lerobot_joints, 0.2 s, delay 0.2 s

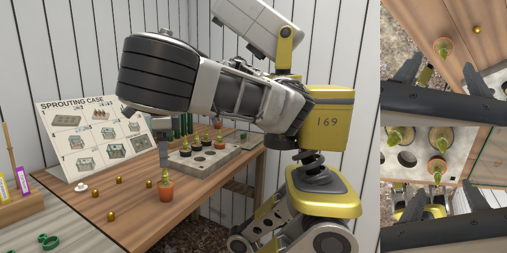R joints 122 51 -110 126 -54 90 66, 274 -182 954, -32 -2 -95, 6 -100 0, 64. L joints 116 57 -106 127 -75 86 -87, 340 202 933, 0 0 -100, 43 -90 0, 73. Torso joints 326. Base. Camera 93 696 1156, 31 -92 -25, -95 -32 -2
{"right_j1.pos": 121.8, "right_j2.pos": 51.2, "right_j3.pos": -110.2, "right_j4.pos": 126.0, "right_j5.pos": -54.1, "right_j6.pos": 90.5, "right_j7.pos": 65.8, "right_grip.pos": 58, "left_j1.pos": 116.3, "left_j2.pos": 56.9, "left_j3.pos": -106.2, "left_j4.pos": 127.0, "left_j5.pos": -74.9, "left_j6.pos": 86.4, "left_j7.pos": -86.7, "left_grip.pos": 66, "t1.pos": 325.6, "forward.pos": 0.0, "left.pos": 0.0, "turn_left.pos": 0.0}

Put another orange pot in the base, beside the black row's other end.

{"right_j1.pos": 127.3, "right_j2.pos": 67.5, "right_j3.pos": -107.9, "right_j4.pos": 120.9, "right_j5.pos": -60.3, "right_j6.pos": 104.6, "right_j7.pos": 50.9, "right_grip.pos": 58, "left_j1.pos": 116.3, "left_j2.pos": 56.9, "left_j3.pos": -106.2, "left_j4.pos": 127.0, "left_j5.pos": -75.0, "left_j6.pos": 86.4, "left_j7.pos": -86.5, "left_grip.pos": 66, "t1.pos": 325.5, "forward.pos": -0.1, "left.pos": 0.0, "turn_left.pos": 0.0}
